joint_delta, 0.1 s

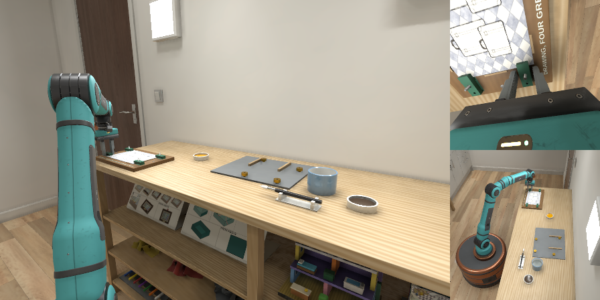R joints -71 22 81 0 77 -34, 319 766 874, 0 0 -100, -97 -26 0, 32. Base. Camera 36 -621 1180, 58 78 -23, 80 -60 -2

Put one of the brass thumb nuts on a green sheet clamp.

R500499496500505500500 B500500500
